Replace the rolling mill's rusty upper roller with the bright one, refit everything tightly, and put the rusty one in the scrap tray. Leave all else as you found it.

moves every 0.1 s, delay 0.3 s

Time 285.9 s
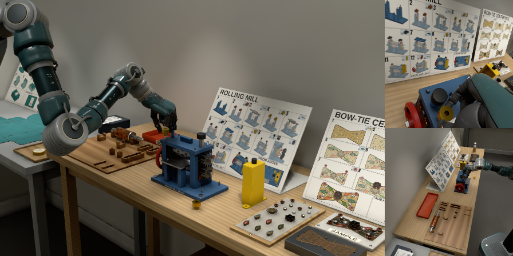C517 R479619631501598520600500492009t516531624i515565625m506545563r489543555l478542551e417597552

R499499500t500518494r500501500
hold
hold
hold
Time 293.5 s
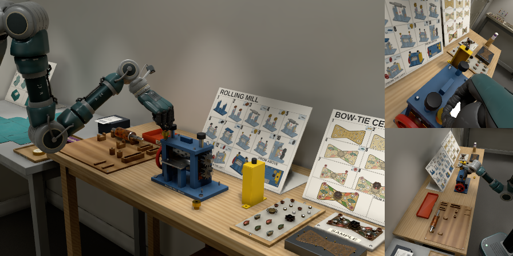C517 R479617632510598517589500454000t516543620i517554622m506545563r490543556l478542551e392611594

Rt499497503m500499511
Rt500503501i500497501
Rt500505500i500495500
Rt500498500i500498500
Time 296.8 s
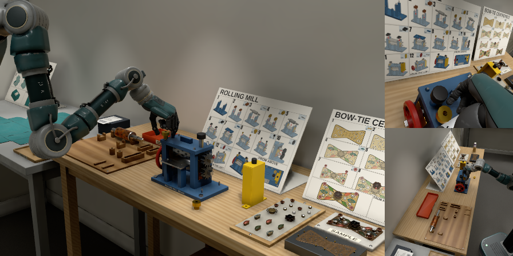C517 R480621630502598520600500492023t515520624i515574625m506544574r490540566l479539560e403607566

hold
Ri500495500
Rt500503501i500495500
Ri500495500
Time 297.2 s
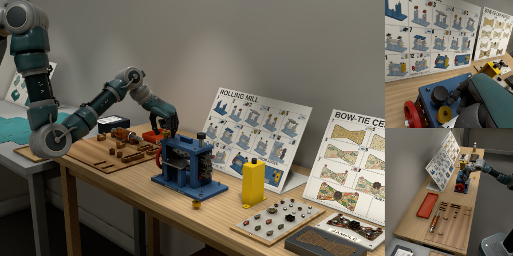C517 R480621631502598520600500492022t515521624i515572626m506544574r490540566l479539560e403607566

Rt500504500i500494500
Rt500506500i500499500
hold
Rt500506499i501491498r500500499
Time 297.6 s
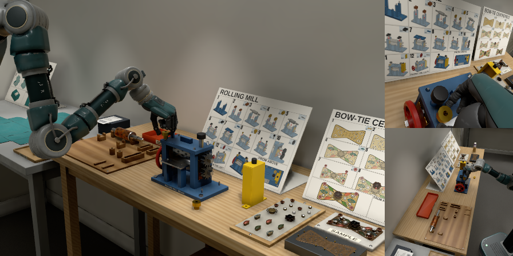C517 R480621631502598520600500492015t515525625i515567626m506544574r490540566l479539560e403607566

Rt501512496i502483495m500500497r500500497l500500498
Rt502519493i504476492l501500497
Rm500500497r500500497
R498499500t502520493m500500497r500500497l501501497
Rt502520494i502478492m500500497r500500497
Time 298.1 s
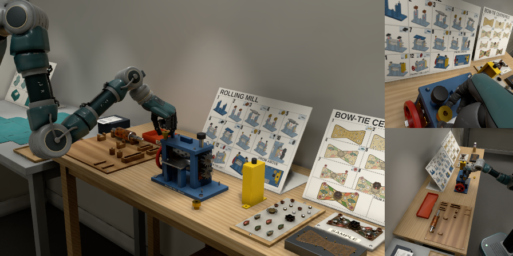C517 R480621631502598520600500492011t515528625i515565626m507544573r490540565l478539559e403607566

Rm500500497r500500497l500500498
Rm500500497r500501497l500500498
hold
R498500500m500500497r500501497l500501498
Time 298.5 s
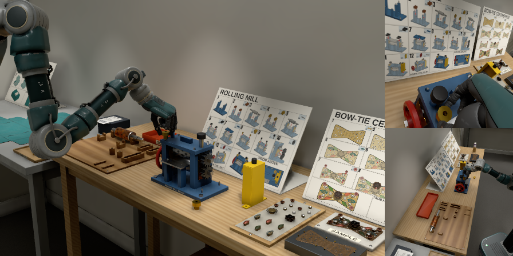C517 R480621630502598520600500492010t515529624i516564626m507544569r490540561l479540555e403607565

R498502500e505497494
Rm500500497r500501498l500501498e506497493
R499502501
R499500501
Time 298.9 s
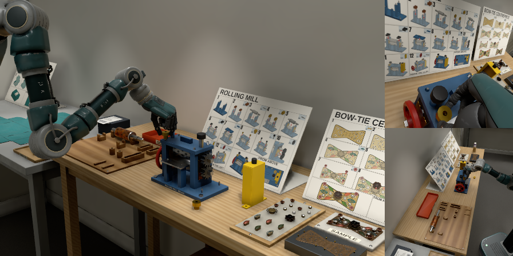C517 R480621630502598520600500492010t515529624i515564626m507544566r490541558l478540553e403607565

Rm500501499r500502499
hold
hold
hold
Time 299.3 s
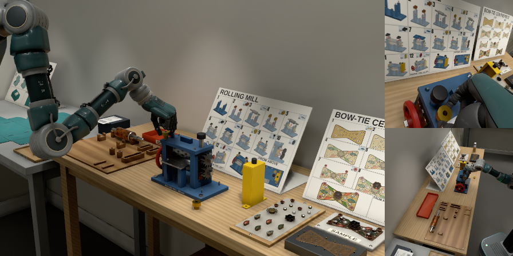C517 R480621630502598520600500492010t515529624i515564626m507544563r490542556l478541551e404606564

hold
hold
Re505497496
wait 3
R498501501500507500500
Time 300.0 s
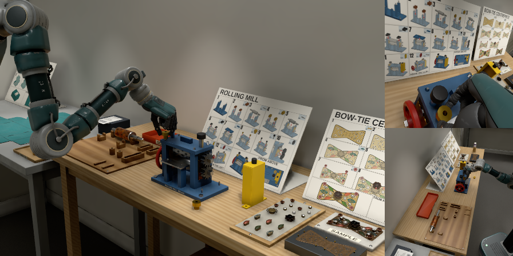C517 R480621630502598520600500492010t515529624i515564626m507545562r490543556l478541551e405606563

R497501501500515500500e502503511
R497500501500518500500e507501509
R497500501500519500500
R497501500500519500500
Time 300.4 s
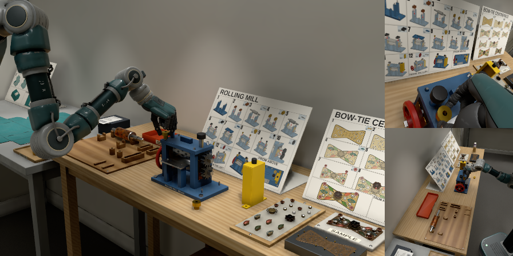C517 R480621630502598520599500488010t515529624i515564626m507545562r490543556l478541551e404606564

R497501501499519500500e500504521
R498500501499518500500
R498501501500518500500
R498501500500519500500
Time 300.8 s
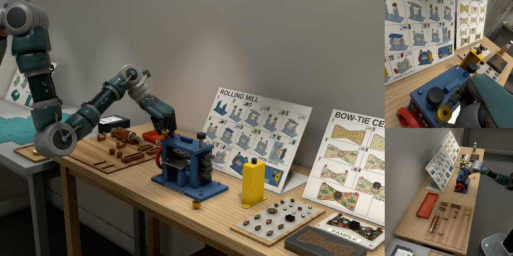C517 R479621630508598519592500462010t514530624i515564626m507545562r490544556l478541551e405607570

R498501500500519500500
R498501500500519500500
R498501500500519500500e497502527
R498501500499519500500
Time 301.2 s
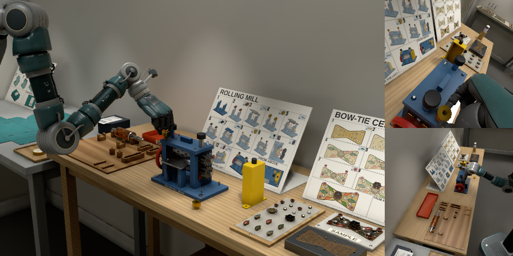C517 R479621630513598516579499439009t514530624i515563626m507545562r490544556l478541551e405609579

R498501500499518500500
R498501500500518500500
R498501500500519500500e496498529
R498501500500519500500e491497536
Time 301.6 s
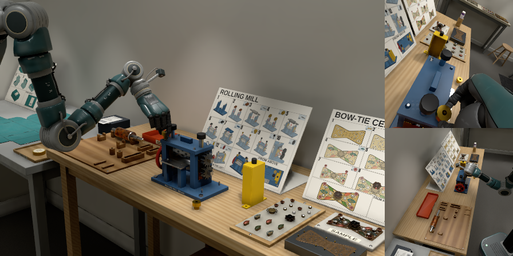C517 R479621631517598511559499420009t514530624i515563625m507545562r490544556l478541551e404609590

R498501500500519500500t504519494e489495539
R498501500500519500500e490492538
R498501500500518500500e492491534
R499501499499511500500
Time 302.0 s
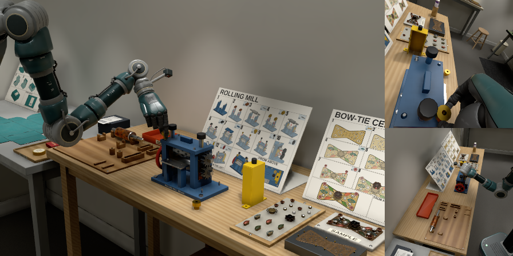C517 R479621631520598506536499407009t514530624i515563625m507545562r490544556l478541551e402609603

hold
hold
R499500498e497499505
Re495498508
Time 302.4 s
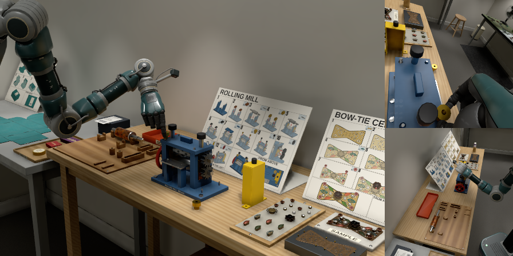C517 R478621631521598501514499401009t516530624i515562625m507545562r490544556l478541551e399606615

hold
hold
Rt501514496i502485495
Rt501505499i501495499
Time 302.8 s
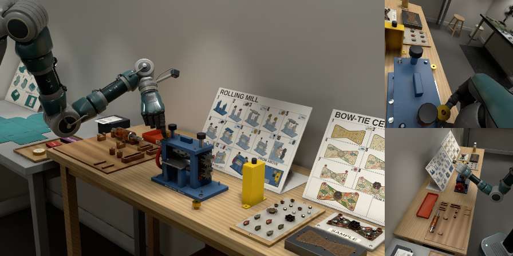C517 R478621631521598501513498401009t516530624i515562625m507545562r490544556l478541551e397605617

Rt500499500i500501500
Rt500499500i500501500
Rt500499500i500502500
R499499499t500499500i500502500
Rt500495500i500506500m500500502r500499501l500499501
R499499499t500492500i500508500m500499506r500499502l501498503
Rt500494500m500498507r500498506l501498505
Rt500498500m500499507r500499504
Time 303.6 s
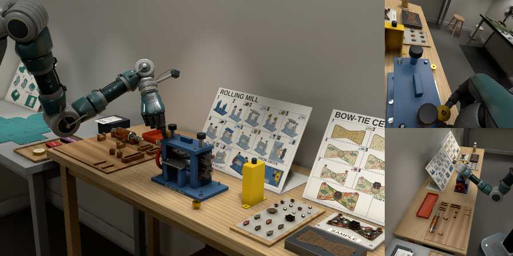C517 R479621631521598501513498401013t515526624i515565626m507545562r490544556l478541551e397605617

Rm499500506r500497504
Rr500498504l500500502
R499499499500499500500
R499499499500493500500l500500502e494501500
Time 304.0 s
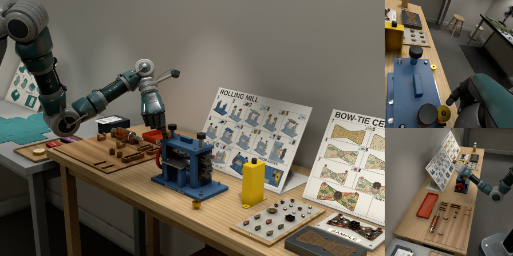C517 R479621631521598501513498401023t515520624i515573626m507543570r490541561l479539555e397605617

R500499499500486500500r500501501e487502499
R499499499500483500500m500500501r500501501l500500502
R500499499500482500500r500501501
R500500499500482500500
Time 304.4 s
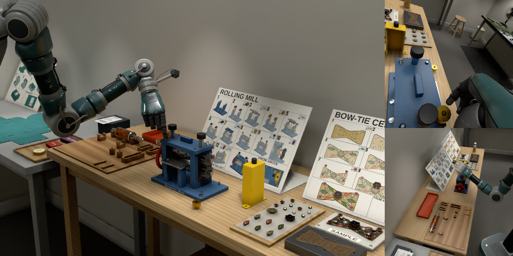C517 R479621631521598502517498402023t515520625i515573626m506543573r490539564l478539558e396605617

R500499499500482500500
R500499499500482500500e500506476
R499499498500482500500
R499499498501482500500
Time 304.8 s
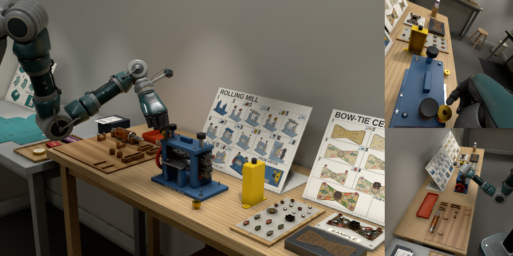C517 R479621631519598507542498409023t515520625i515573626m506543574r490540566l478539559e392607613

R499499499501484500500e500504480
R499499499500490500500
hold
R499500500
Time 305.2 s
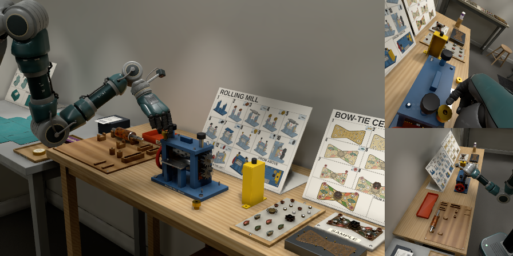C517 R479621631516598512565499424023t515520625i515573626m506543574r490540566l478539559e391609603

hold
hold
hold
R499499498
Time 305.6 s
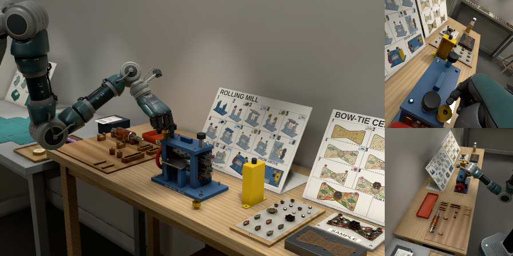C517 R479621631515598513571499430023t515520625i515573626m506543574r490541566l478539559e391610600

R499500498
hold
hold
R499499499
hold
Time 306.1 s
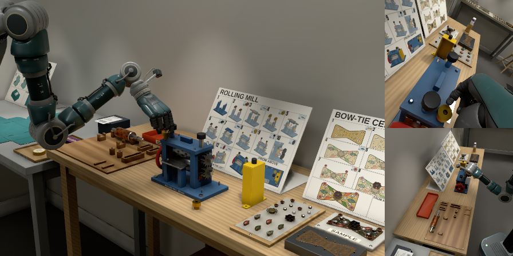C517 R479621631515598513571499430023t515520625i515573626m506543574r490541566l478539559e391610600

R499499504
R499498513
R496498515
R491499509
R489500500
R490500495i500494499
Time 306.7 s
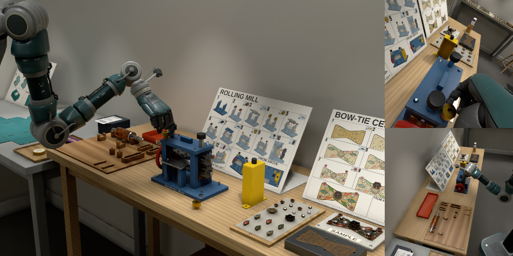C517 R479621634515598513571499430023t515520625i515574626m506543574r490541566l478539559e392610601

R491500493i499491499e498502492
R490500495i499489499e500502489
R489499498i500487499e502501490
R490499502i501486498e503501492
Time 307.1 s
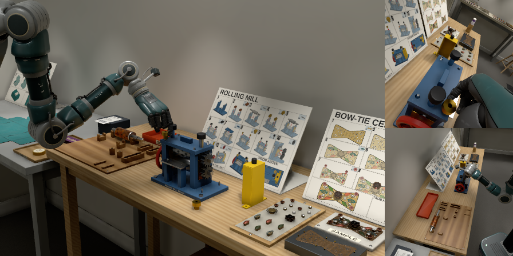C517 R477621634515598513571498430027t515520625i516581626m506543574r490541566l478539559e390610602

R489500501i502485498e500501492
R486500497e497502487
R491499490i502488498e503502479
R504499483i500499500e511501477
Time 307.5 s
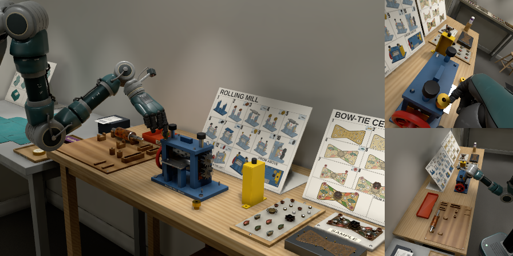C517 R473621633515598513571498429025t515520625i513578625m506543574r490541566l478539559e390611597

R513499480i499506501e513500483
R514500482i499507502
R513500485
R514499487i500502500
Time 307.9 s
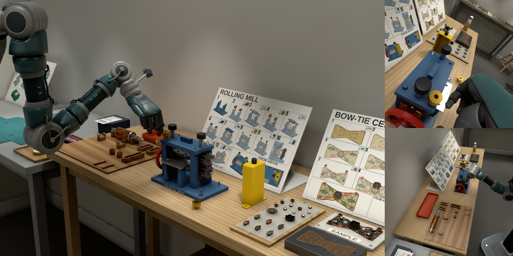C517 R472620629515598513571498430019t515520625i516567624m506543574r490541566l478539559e391611590

R514499493i500501500
R514499504
R509500510
R503499509
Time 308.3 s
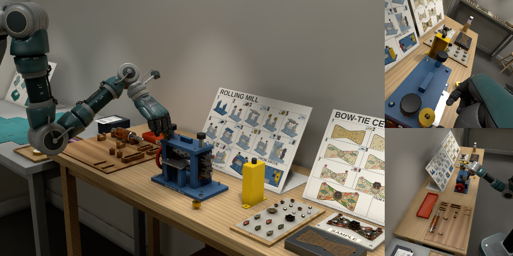C517 R479621623514598513571499430022t515520625i515573625m506543574r490541566l478539559e395611587

R500500508
R501500508t508499501
R504500508t510499501
R507500507t512500501
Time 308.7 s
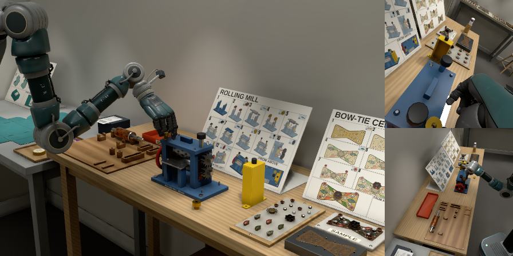C517 R482620625514598513571499430022t509521624i515573626m506543574r490541566l478539559e398610589

R507500508t514503500
R505500511t516507500
R498500515t513511499
R485499518t506510499
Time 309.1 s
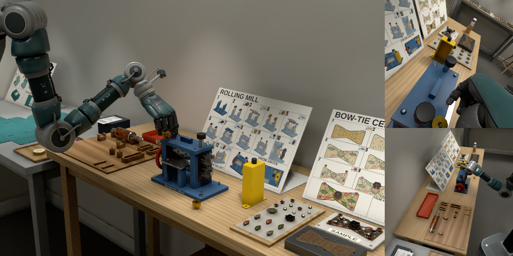C517 R483621628514598513572499430031t508512624i515573626m506543574r490541566l478539559e399610591

R478499516t495502500e491501505
R480499508t492499501
R486500499
R490500494t497499500i499495499
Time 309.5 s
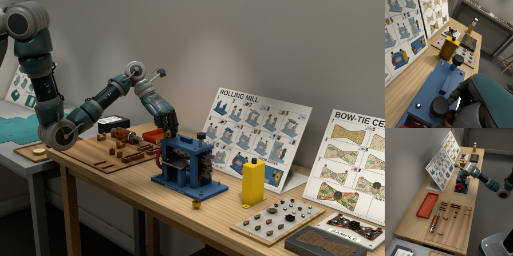C517 R481621635514598513571499430021t523522624i515573626m506543574r490541566l478539559e399610596

R491500493i499491499
R490500495i499489499
R489500498i500488499
R490500502i501486498
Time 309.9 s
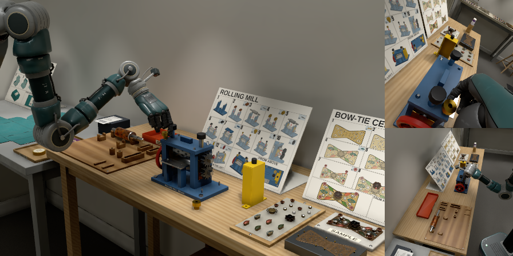C517 R477621634515598513571498430026t516521625i515581626m506543574r490541566l478539559e396610594

R490500501i501486498
R487500497i502485498
R491500490
R503499482i501498500
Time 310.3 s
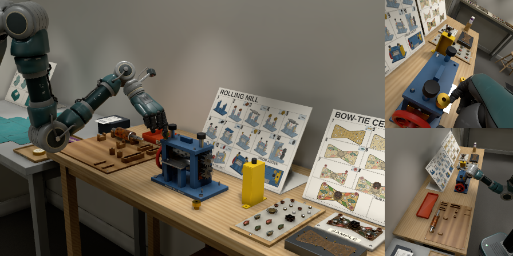C517 R473621633515598513571498429025t515521624i513578625m506543574r490541566l478539559e394611593

R513499480i500506501
R515500482i499507501
R514500485e510499490
R514499487
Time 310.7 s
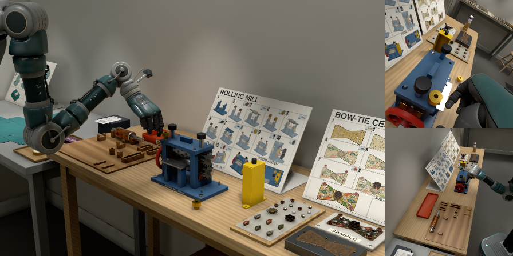C517 R472621629515598513571499430019t515521624i516567624m506543574r490541566l478539559e391611590

R514499493
R513499504
R509500511
R503499510
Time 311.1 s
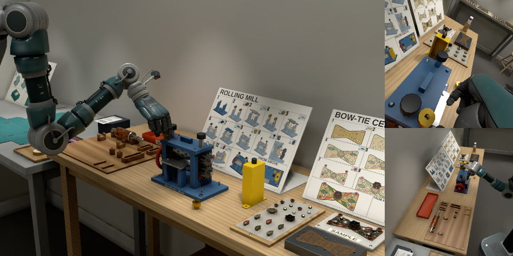C517 R479621622514598513571499430022t515521624i515573625m506543574r490541566l478539559e395611586

R500500508t506499500
R501500508t508498501
R504500508t510498501
R507500507t512499501
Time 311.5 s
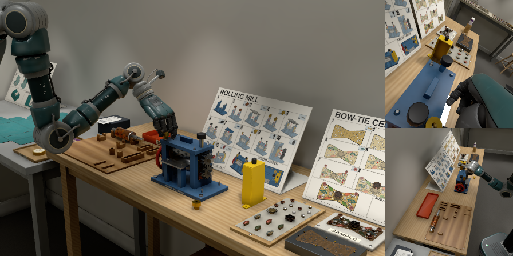C517 R482621625514598513571499430021t508522624i515573625m506543574r490541566l478539559e398610589

R507500507t514503501
R505500510t515507500
R497500514t511511499
R485499518t504510499
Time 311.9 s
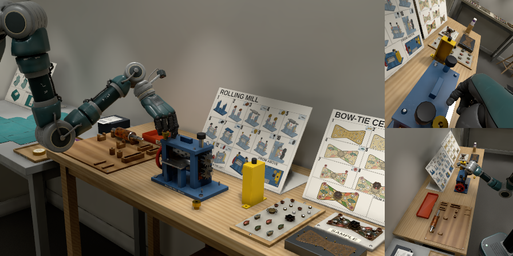C517 R483621628514598513572499430031t510512624i515573625m506543574r490541566l478539559e400610591

R478499516t495502500e491501506
R480499508t493499500e492502500
R486500499t494498500
R490500494
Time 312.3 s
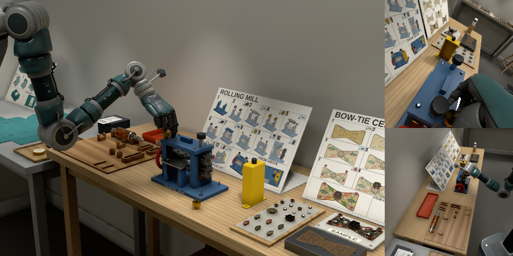C517 R481621635514598513571499430020t523523624i515573625m506543574r490541566l478539559e399610595

R491500493i500491499
R490500495i500489499
R490500498i500488499
R490500502i500487499
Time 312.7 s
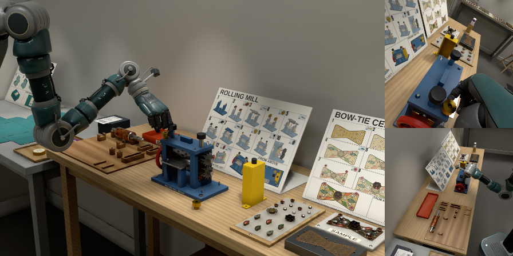C517 R477621634515598513571498430026t516521624i515581626m506543574r490541566l478539559e396610594

R489500502i501486499
R487500497i502486499
R492500490i502487499
R503500482i501498500
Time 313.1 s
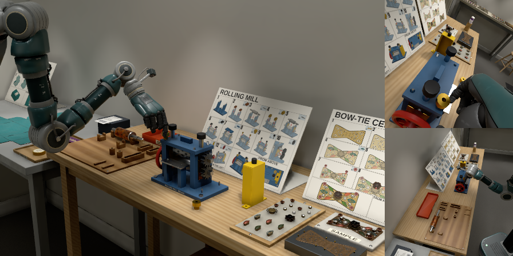C517 R473621633515598513571498429025t516521624i513578625m506543574r490541566l478539559e394611593

R513500483i500505500
R517499493i499507501
R516499503e516498503
R512500509
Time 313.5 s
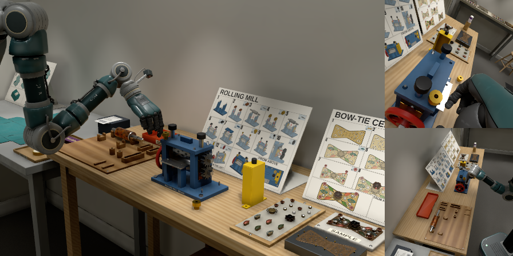C517 R472621629515598513571499430019t516521624i516567625m506543574r490541566l478539559e391611590

R508500508i500501500
R503499504
hold
hold
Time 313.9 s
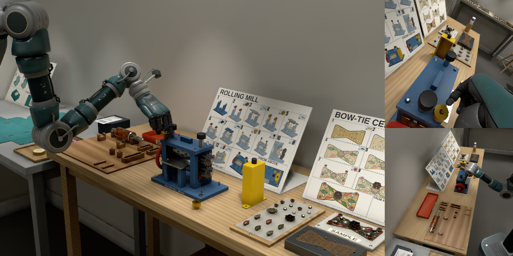C517 R479621630514598513571499430022t516521624i515572626m506543574r490541566l478539559e397610591

hold
hold
R498500509
R497500517
R493499514
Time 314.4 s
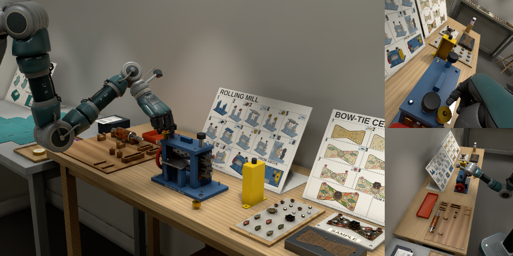C517 R479621631515598513571499430022t516521624i515573626m506543574r490541566l478539559e398610592

R489499504
R489499497
R491500493i500491499
R491500494i499489498
